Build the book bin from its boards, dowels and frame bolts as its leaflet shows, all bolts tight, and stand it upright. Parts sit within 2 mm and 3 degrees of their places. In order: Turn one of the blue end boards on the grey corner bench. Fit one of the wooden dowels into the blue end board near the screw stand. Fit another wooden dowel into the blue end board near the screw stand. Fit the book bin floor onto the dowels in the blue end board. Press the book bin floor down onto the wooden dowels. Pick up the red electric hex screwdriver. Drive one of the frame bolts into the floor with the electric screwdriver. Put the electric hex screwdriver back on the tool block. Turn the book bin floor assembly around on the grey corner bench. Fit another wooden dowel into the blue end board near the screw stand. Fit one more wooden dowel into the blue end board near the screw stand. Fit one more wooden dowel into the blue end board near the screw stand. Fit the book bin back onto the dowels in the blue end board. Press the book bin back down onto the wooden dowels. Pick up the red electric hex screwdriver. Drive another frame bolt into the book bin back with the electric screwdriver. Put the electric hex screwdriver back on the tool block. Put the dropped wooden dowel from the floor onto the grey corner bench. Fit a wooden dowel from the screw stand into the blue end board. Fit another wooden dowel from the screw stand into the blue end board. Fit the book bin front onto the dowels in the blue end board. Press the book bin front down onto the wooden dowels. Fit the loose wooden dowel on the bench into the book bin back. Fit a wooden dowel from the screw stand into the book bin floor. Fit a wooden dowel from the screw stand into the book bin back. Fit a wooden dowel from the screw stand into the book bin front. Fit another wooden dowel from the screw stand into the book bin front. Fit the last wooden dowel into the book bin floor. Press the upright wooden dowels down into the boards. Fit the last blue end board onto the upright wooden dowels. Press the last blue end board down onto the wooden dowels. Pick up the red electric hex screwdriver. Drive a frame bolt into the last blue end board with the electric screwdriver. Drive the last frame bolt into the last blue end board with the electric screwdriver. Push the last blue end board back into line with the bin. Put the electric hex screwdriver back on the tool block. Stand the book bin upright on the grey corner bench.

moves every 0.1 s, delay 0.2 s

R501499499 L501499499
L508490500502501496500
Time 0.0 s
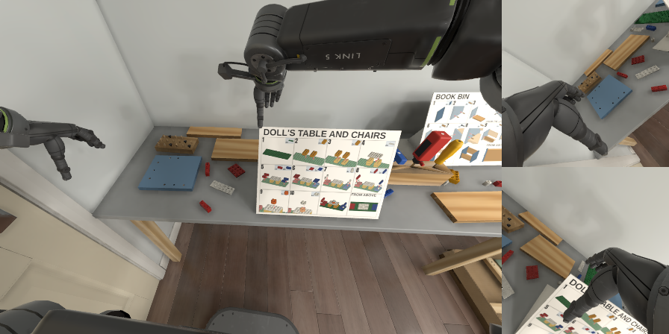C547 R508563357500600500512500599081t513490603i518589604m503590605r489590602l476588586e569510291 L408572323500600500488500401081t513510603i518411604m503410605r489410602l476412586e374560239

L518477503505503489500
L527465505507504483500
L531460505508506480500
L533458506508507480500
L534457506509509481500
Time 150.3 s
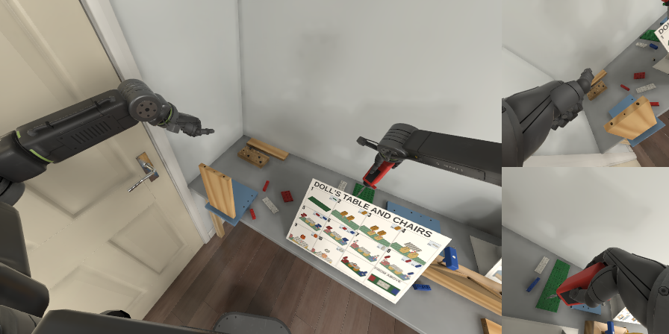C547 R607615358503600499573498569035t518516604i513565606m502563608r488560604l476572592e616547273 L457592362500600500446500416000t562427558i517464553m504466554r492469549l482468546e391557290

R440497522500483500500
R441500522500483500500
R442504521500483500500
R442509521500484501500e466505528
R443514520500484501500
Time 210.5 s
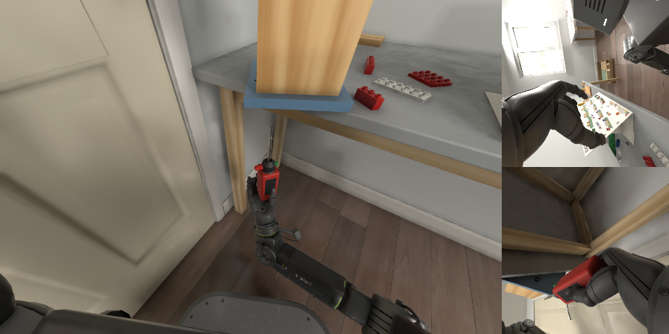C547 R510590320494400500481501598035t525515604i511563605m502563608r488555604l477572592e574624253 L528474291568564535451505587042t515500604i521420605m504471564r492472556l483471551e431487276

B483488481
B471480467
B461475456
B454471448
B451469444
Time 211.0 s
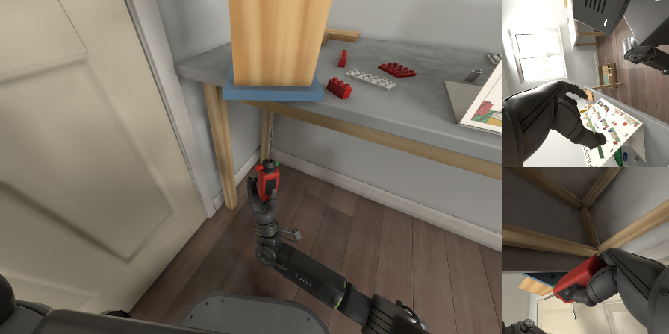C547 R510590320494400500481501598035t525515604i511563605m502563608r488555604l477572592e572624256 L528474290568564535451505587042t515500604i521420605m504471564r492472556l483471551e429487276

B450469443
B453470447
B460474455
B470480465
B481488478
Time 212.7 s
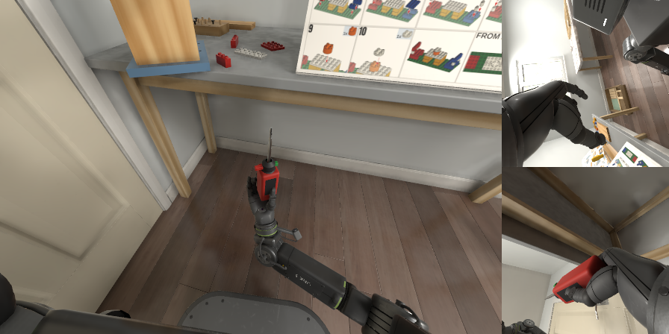C547 R510590320494400500481501598035t525515604i511563605m502563608r488555604l477572592e574624253 L528474291568564535451505587042t515500604i521420605m504471564r492472556l483471551e431487276

R500482500e500482500 L500483498e500483501
R500478500e500479500 L500479499e500479501
R500474500e500476500 L500476499e501476500
R500470499e500474500 L500472499e502474500
R500467499e501473500 L500468499e504473500
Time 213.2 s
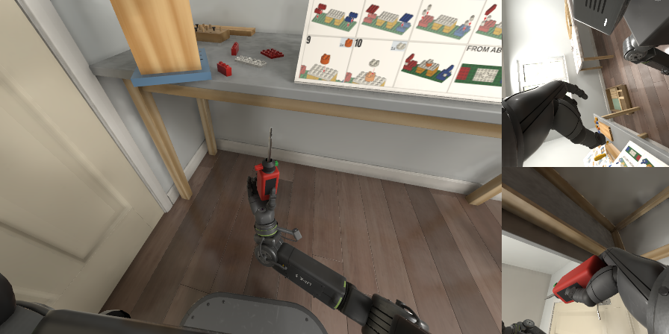C547 R510590320494400500481501598035t525515604i511563605m502563608r488555604l477572592e574624253 L528474291568564535451505587042t515500604i521420605m504471564r492472556l483471551e431487276

R500468499e501473500 L500469499e503473500
R500470499e501473501 L500471499e502474500
R500473499e500474501 L500474499e501474501
R500473499e500474500 L500474499e500475501
R500473500e500474500 L500474499e500474501
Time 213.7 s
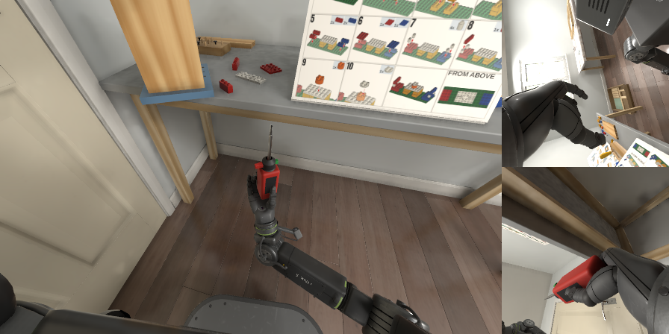C547 R510588320494400500481501598035t525515604i511563605m502563608r488555604l477572592e574624253 L528473291568564535451505587042t515500604i521420605m504471564r492472556l483471551e432486275

R500472500e500474500 L500474498e500474501
R500472499e500474500 L500473498e501474500
R500473499e500474500 L500474499e500475500
R500473499e500474500 L500473499e501474500
R500473499e500474500 L500474499e500475501
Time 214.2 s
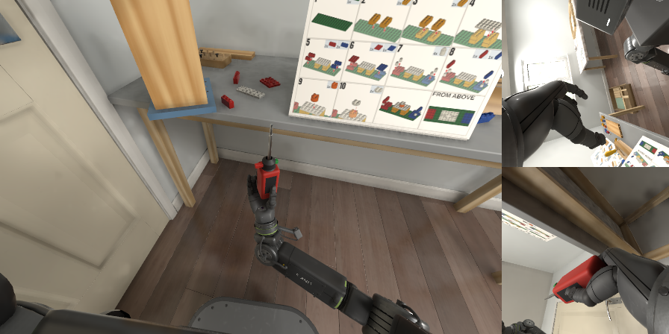C547 R510588320494400500481501598035t525515604i511563605m502563608r488555604l477572592e574624253 L528473291568564535451505587042t515500604i521420605m504471564r492472556l483471551e432486275

R500473499e500474500 L500475498e500475501
R500472499e500474500 L500474498e500475501
R500473500e500474501 L500474499e500474501
R500473500e500474501 L500474499e500474501
R500474499e500474501 L500475499e500474501
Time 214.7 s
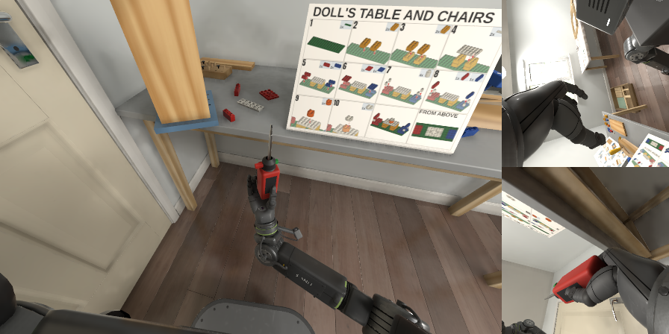C547 R510588320494400500481501598035t525515604i511563605m502563608r488555604l477572592e574624253 L528473291568564535451505587042t515500604i521420605m504471564r492472556l483471551e432486275

R500472499e500474500 L500473499e501474500
R500472499e500474500 L500473499e501474500
R500473499e500474500 L500474498e500474501
R500472499e500474500 L500473498e500474501
R500473499e500474500 L500473498e500474501
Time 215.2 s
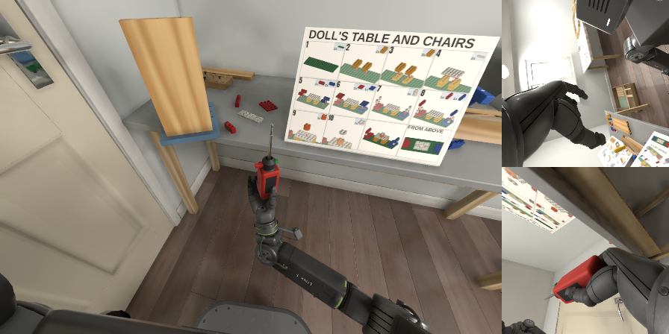C547 R510588320494400500481501598035t525515604i511563605m502563608r488555604l477572592e574624253 L528473291568564535451505587042t515500604i521420605m504471564r492472556l483471551e433486275

R500473499e500474500 L500474499e500474501
R500473499e500474501 L500474499e500474501
R500472499e500474501 L500473499e501474501
R500472499e500474501 L500474498e500474500
R500473499e500474500 L500474498e500474500
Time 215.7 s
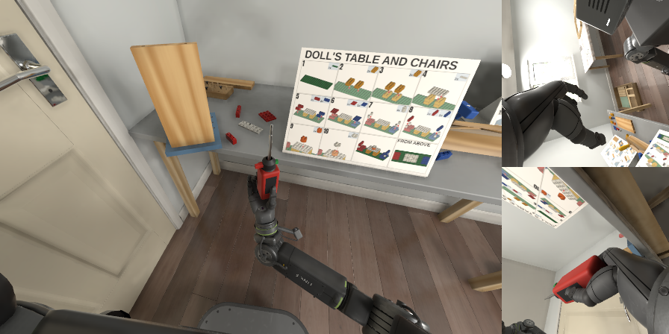C547 R510589320494400500481501598035t525515604i511563605m502563608r488555604l477572592e574624253 L528473291568564535451505587042t515500604i521420605m504471564r492472556l483471551e432486275

R500473499e500474500 L500474498e500474501
R500473499e500474500 L500474499e500474501
R500472499e500474501 L500473499e501474501
R500473499e500474501 L500474499e500475501
R500473499e500474501 L500474498e500475501
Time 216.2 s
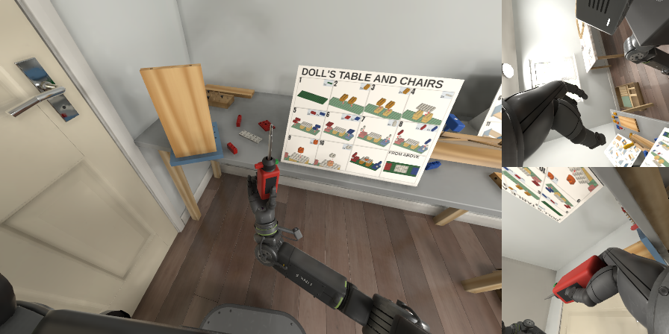C547 R510589320494400500481501598035t525515604i511563605m502563608r488555604l477572592e574624253 L528473291568564535451505587042t515500604i521420605m504471564r492472556l483471551e432486275

R500472499e500474500 L500474498e500474501
R500472499e500474500 L500473498e500474500
R500473499e499474500 L500474498e500474500
R500473499e499474501 L500474498e500474501
R500474499e499474501 L500475499e499475501
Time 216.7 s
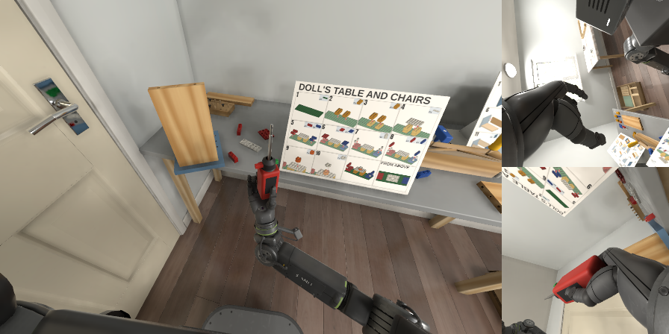C547 R510588320494400500481501598035t525515604i511563605m502563608r488555604l477572592e574624253 L528473291568564535451505587042t515500604i521420605m504471564r492472556l483471551e432486275

R500476499e499474501 L500477499e498475501
R500480499e499476501 L500481499e497477501
R500484499e499481501 L500485498e498482501
R500488499e499487500 L500489498e499488501
R500491499e499493500 L500493498
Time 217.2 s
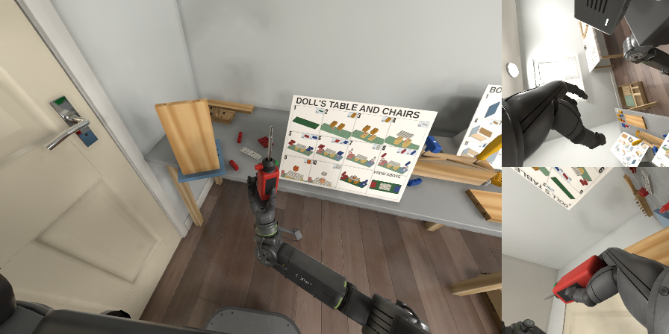C547 R510589320494400500481501598035t525515604i511563605m502563608r488555604l477572592e574623253 L528474291568564535451505587042t515500604i521420605m504471564r492472556l483471551e432486275

R500495499e500497500
hold
hold
hold
R500496499 L500497499
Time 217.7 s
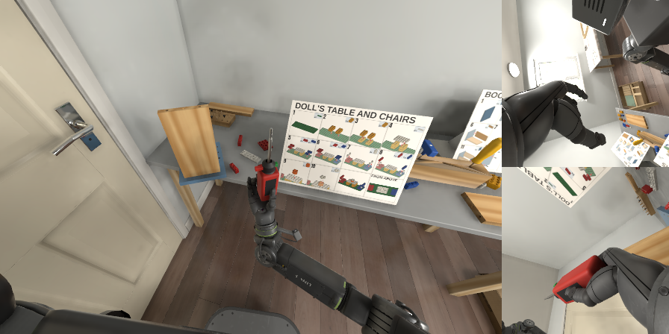C547 R510590320494400500481501598035t525515604i511563605m502563608r488555604l477572592e573624253 L528475291568564535451505587042t515500604i521420605m504471564r492472556l483471551e431487275

R500493499e500495501 L500494499e501496501
R500487499e500489501 L500489498e501490501
R500481499e500482501 L500483498e500483501
R500475499e500478500 L500476498e501478501
R500470499e500475500 L500471498e503474500
R500468499e500474500 L500469498e504473500
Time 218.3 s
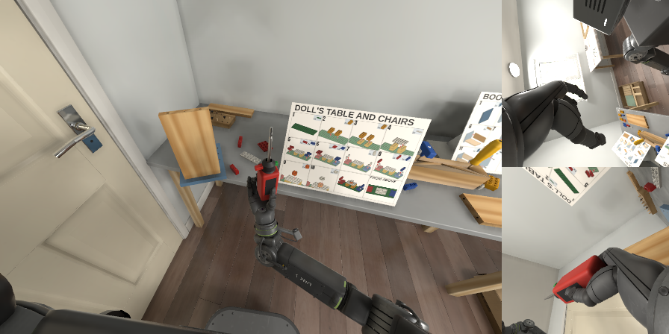C547 R510590320494400500481501598035t525515604i511563605m502563608r488555604l477572592e574624253 L528474291568564535451505587042t515500604i521420605m504471564r492472556l483471551e431487275

R500468499e501474501 L500469498e503473500
R500471499e501474501 L500471499e502474501
R500472499e500474501 L500473499e501474501
R500474499e500474500 L500475499e500475501
R500473498e500474500 L500475498e500475501
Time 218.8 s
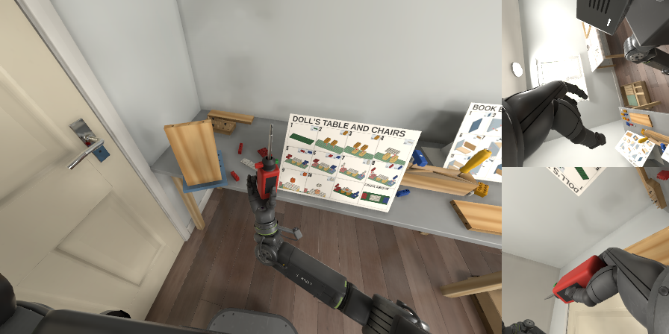C547 R510588320494400500481501598035t525515604i511563605m502563608r488555604l477572592e574624253 L528473291568564535451505587042t515500604i521420605m504471564r492472556l483471551e433486275

R500472498e500474500 L500474498e500475501
R500473498e500474501 L500474498e500474501
R500473499e500474501 L500473498e500474501
R500473499e500474501 L500473498e501474500
R500473499e499474501 L500475498e500475501
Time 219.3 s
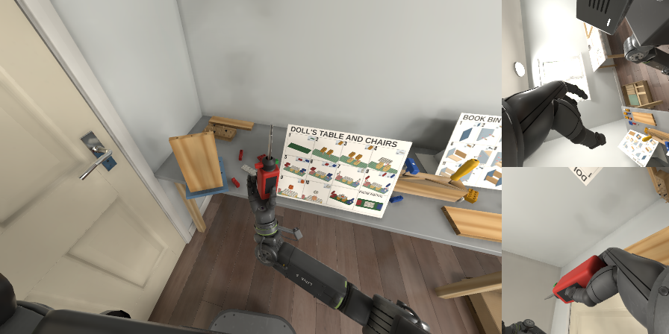C547 R510588320494400500481501598035t525515604i511563605m502563608r488555604l477572592e574624253 L528473291568564535451505587042t515500604i521420605m504471564r492472556l483471551e432486275

R500472499e500474501 L500474498e501475501
R500473499e500474501 L500474498e500475501
R500474499e499474500 L500474499e500475501
R500473499e499474500 L500474498e500474501
R500473499e500474500 L500474498e500474501
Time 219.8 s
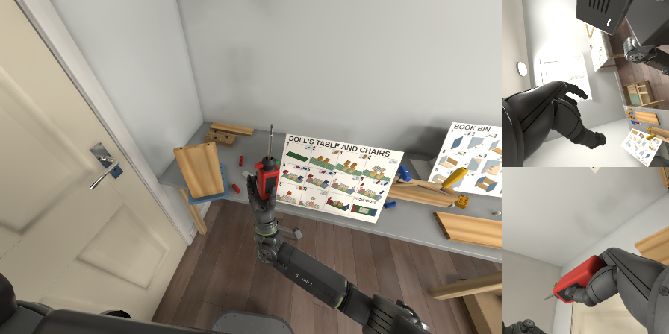C547 R510588320494400500481501598035t525515604i511563605m502563608r488555604l477572592e574624253 L528473291568564535451505587042t515500604i521420605m504471564r492472556l483471551e432486275

R500472498e500474501 L500474498e500474500
R500474498e500474501 L500476498e499475501
R500478498e499474501 L500480498e497476501
R500485499e499481501 L500486498e497482502
L500492499e498490501
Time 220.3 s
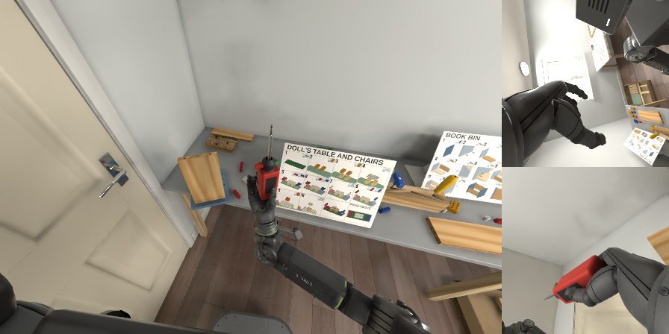C547 R510589320494400500481501598035t525515604i511563605m502563608r488555604l477572592e574624253 L528473291568564535451505587042t515500604i521420605m504471564r492472556l483471551e432487275

hold
hold
hold
hold
R498508499497499493500 L500502507499499498500
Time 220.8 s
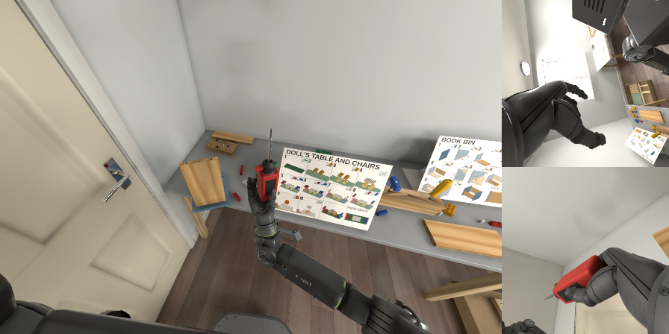C547 R510591320494400500481501598035t525515604i511563605m502563608r488555604l477572592e574624253 L528475291568564535451505587042t515500604i521420605m504471564r492472556l483471551e431487275

R495518500495498485500 L500506517497497495500
R494527501493497480500 L501509526495496494500
R494529502492497479500 L501510529495495493500
R495531502492497479500 L500511529495495493500
R497532501492497478500 L499511528496495493500
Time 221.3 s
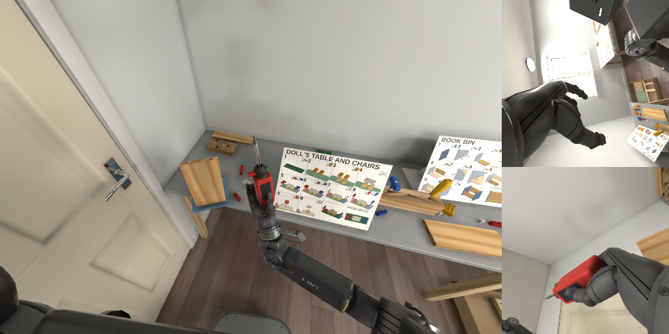C547 R508597321477403505479510597035t525515604i511563605m502563608r488555604l477572592e578623252 L528477297571562535448511585042t515500604i521420605m504471564r492472556l483471551e430489278

R498534500492497478500 L498512528496495493500
R500535499492497478500 L498512528496495493500
R502536499492497478500 L497514529495495494500
R504537499492497478500 L497514529495494494500
R507538498493497478500 L497515528495494494500
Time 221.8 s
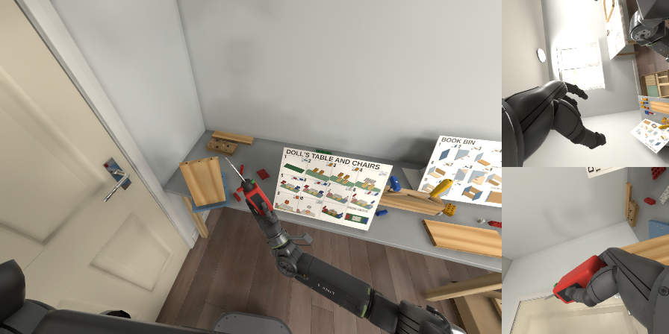C547 R506613322447417515481529594035t525515604i511563605m502563608r488555604l477572592e586620250 L528482310574557536444522580042t515500604i521420605m504471564r492472556l483471551e426494285

R509538498493497479500 L497515527495494493500
R511538497493497479500 L496516527495494493500
R513538496492497478500 L496517527495493494500
R517538496492497478500 L496518527496493494500
R520538496493497478500 L495519526495493494500
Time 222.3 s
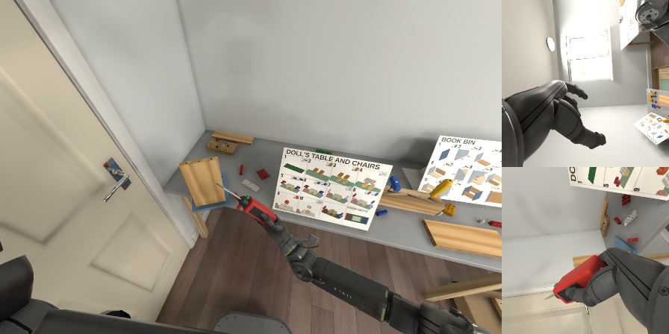C547 R509631321423440520489544589035t524515604i511563605m502563608r488555604l477572592e594616249 L526489324576552538440534572042t515500604i521420605m504471564r492472556l483471551e422501290

R522538495493497478500 L495520525495493494500
R524538494493497478500 L495520525495493494500
R527537494492497478500 L494520525495492494500
R530536494492498478500 L494521524495492495500
R533534493493498479500 L494522524495492495500
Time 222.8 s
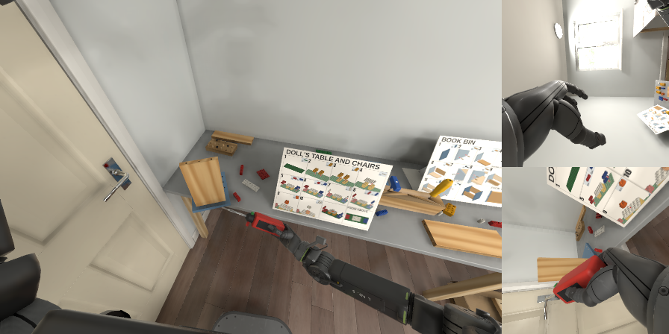C547 R516648320408468521501554584035t524515604i511563605m502563608r488555604l477572592e602611248 L525497335577549542437544564042t515500604i521420605m504471564r492472556l483471551e418508295

R535533493493498479500 L494523523495492495500
R538532493492498478500 L494524522495491495500
R542530493492498478500 L493525522494491495500
R544528493492498478500 L492525521494491495500
R546526492492498478500 L492525520494491495500
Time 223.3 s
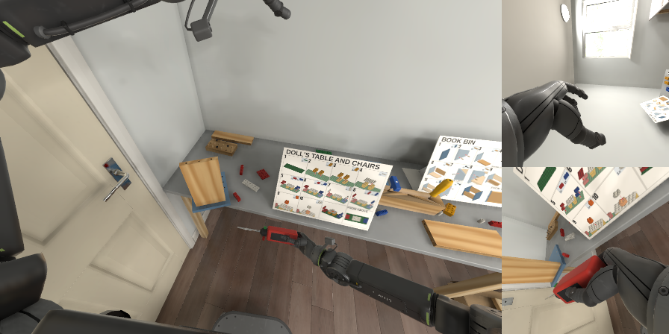C547 R531665317402502520517561577035t524515604i511563605m502563608r488555604l477572592e608605247 L522507346575546548434554552042t515500604i521420605m504471564r492472556l483471551e415516299

R549524493492498478500 L492526519494490495500
R551522493492499479500 L492527519494490496500
R554519492492499479500 L491528518494490496500
R556516492492499479500 L490528518493490496500
R558512492491499478500 L490528516493490497500
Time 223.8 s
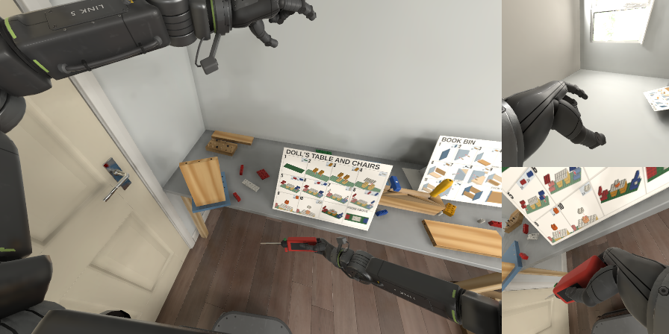C547 R554679314409539515537561570035t524515604i511563605m502563608r488556604l477572592e615597247 L519520357570546554432564535042t515500604i521420605m504471564r492472556l483471551e411524301

R559508493491500478500 L489528515493489497500
R560504494491501479500 L489528514493489497500
R561501494492501479500 L489529512493489497500
R562497495492501480500e509477506 L489528511492489497500
R561493495492501480500e508478505 L488528510492489498500
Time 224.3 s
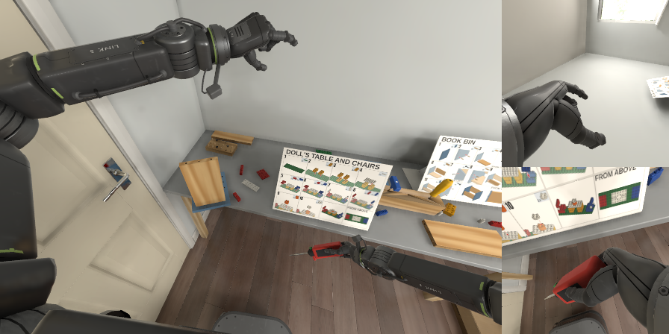C547 R578685311424565508554555563035t524515604i511563605m502563608r488556604l477572592e620587249 L515531364565548559431570519042t515500604i521420605m504471564r492472556l483471551e408532302

R561489496492502481500e508479503 L487527509492489498500
R560486496492503481500e507482500 L487526508492489498500
R559482497492504482500 L486525507492489498500
R559478498493504483500 L486524505491489499500
R557475499493504484500 L484524504491489499500
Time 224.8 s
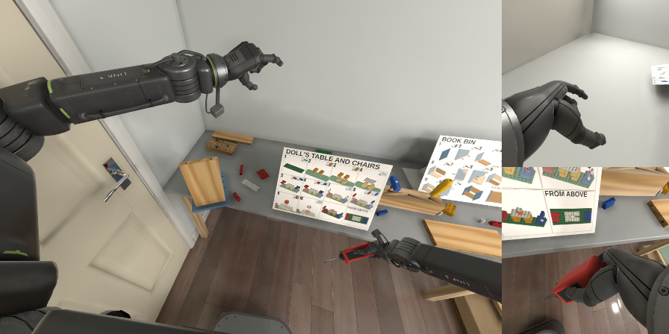C547 R606683310447585501571544555035t524515604i511563605m502563608r488556604l477572592e624578250 L509543369556553563432573499042t515500604i521420605m504471564r492472556l483471551e405539302

R556472499493505484500 L483523503491489499500
R553468501494506484500 L482521502491489499500
R552464502495506485500 L481519501490489499500
R550460504495507486500 L479518501490489499500
R548457504496507487500 L478517500490489499500
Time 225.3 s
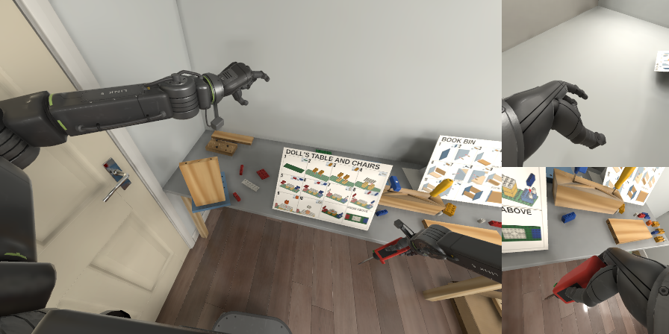C547 R632673309469595494584530546035t524515604i511563605m502563608r488556604l477572592e626571247 L503554371547561564435573478042t515500604i521420605m504471564r492472556l483471551e402541301

R544454506497507487500 L476515499490489499500
R542452507498508488500 L474513498490489499500
R538449509499508489500 L472510497490489498500
R535447510500508490500 L470508496490489498500
R532444510500508491500 L469506495490489498500
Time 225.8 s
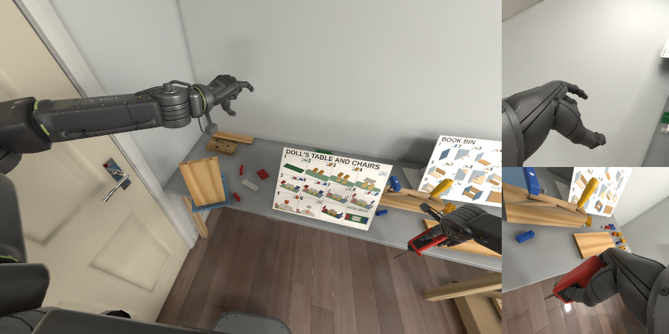C547 R655654312489599491593513534035t524515604i511563605m502563608r488556604l477572592e628565245 L492563372537570561443569455042t515500604i521420605m504471564r492472556l483471551e398541297

R529443512501508492500 L467505494490489498500
R526441512503508493500 L465503494490489498500
R522440513504507494500e501486507 L463501493491490498500
R519439513505507494500 L461500493491490498500
R516442513505506495500 L463499492492491498500
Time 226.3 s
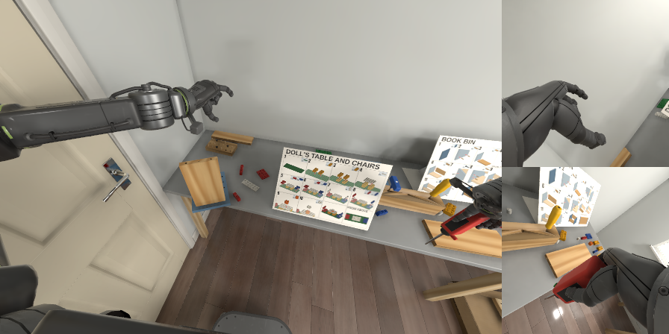C547 R668632317499600493597502523035t524515604i511563605m502563608r488556604l477572592e629560245 L480565370530577556453563438042t515500604i521420605m504471564r492472556l483471551e392540290

R510459508504504496500 L473499494494493499500
R505478504
R501492501
hold
hold
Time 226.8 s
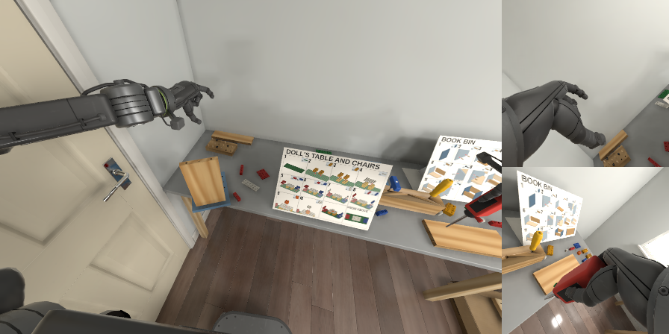C547 R676612322505600499599495515035t524515604i511563605m502563608r488556604l477572592e629555246 L467565368526582551463557427042t515500604i521420605m504471564r492472556l483471551e386540283

hold
hold
R497497498 L497499498
R497497498 L496499498
R497497498
hold
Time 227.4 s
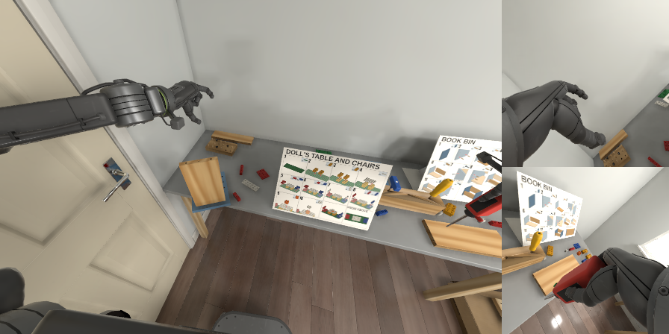C547 R676612322505600499599495515035t524515604i511563605m502563608r488556604l477572592e629555246 L467565367525582551463557427042t515500604i521420605m504471564r492472556l483471551e386539283

hold
hold
B502500499
B507502496
B514504491
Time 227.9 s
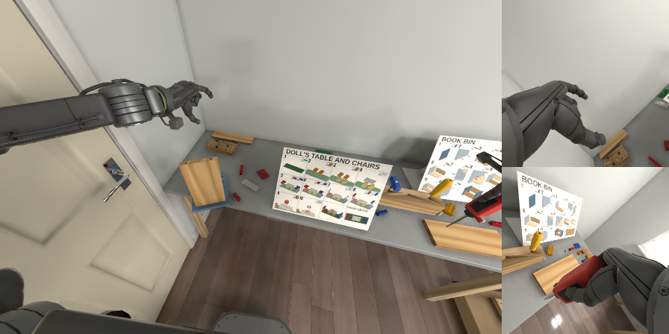C547 R675612322505600499599495515035t524515604i511563605m502563608r488556604l477572592e629555246 L467565367526582551463557427042t515500604i521420605m504471564r492472556l483471551e386539282

B523505486
B531507482
B538509478
B543510475
B548510472
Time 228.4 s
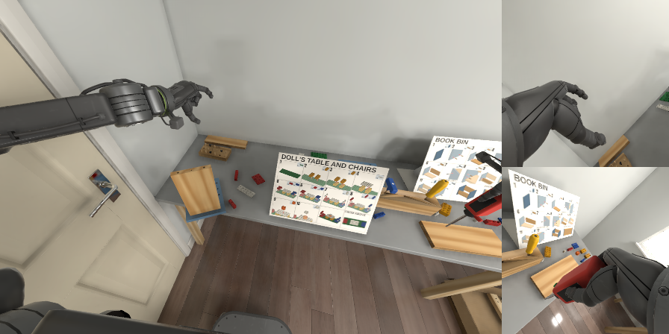C547 R675612322505600499599495515035t524515604i511563605m502563608r488556604l477572592e629555246 L467565368525582551463557427042t515500604i521420605m504471564r492472556l483471551e386540281

B552511469
B555512468
B556512468
B555511468
B554511468
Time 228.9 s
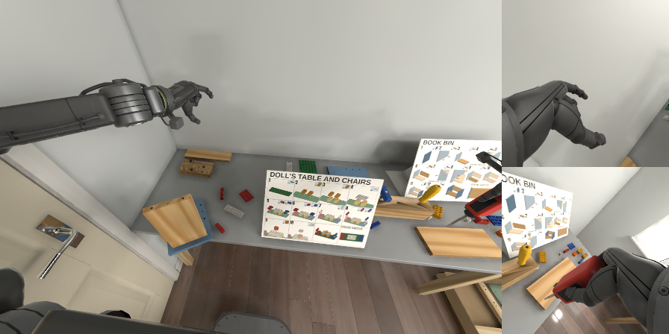C547 R675612322505600499599495515035t524515604i511563605m502563608r488556604l477572592e629555245 L467565368525582551463557427042t515500604i521420605m504471564r492472556l483471551e386539278

B551511469
B547511472
B542510475
B536508479
B529506483
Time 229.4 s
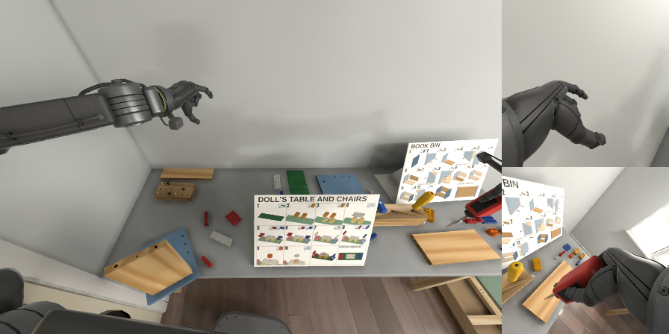C547 R675612321505600499599495515035t524515604i511563605m502563608r488556604l477572592e629555243 L467565367525582551463557427042t515500604i521420605m504471564r492472556l483471551e385539278

B522505487
B514503492
hold
hold
hold
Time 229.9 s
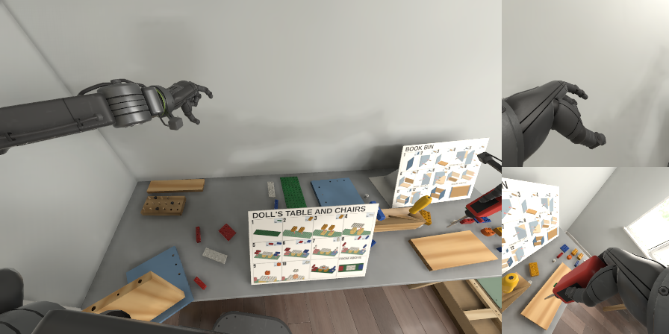C547 R675612321505600499599495515035t524515604i511563605m502563608r488556604l477572592e629555243 L467565367525582551463557427042t515500604i521420605m504471564r492472556l483471551e385539280

R485497484 L498513498 B500500500
R472499473 L499529501
R463499464 L498538501
R462499464 L498539499
R464501474 L498539497
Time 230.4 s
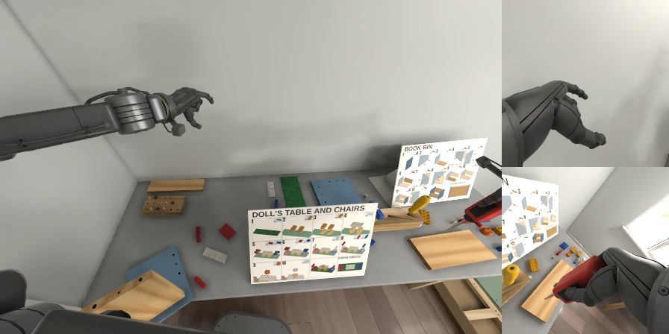C547 R670612316506600499599494515035t524515604i511563605m502563608r488556604l477572592e630555240 L467571367525582551463557427042t515500604i521420605m504471564r492472556l483471551e385541283

R468506489 L498540497
R474511510 L499541499
R479516528 L499541500e503518506
R482519540 L499541500
R484520546 L499540498
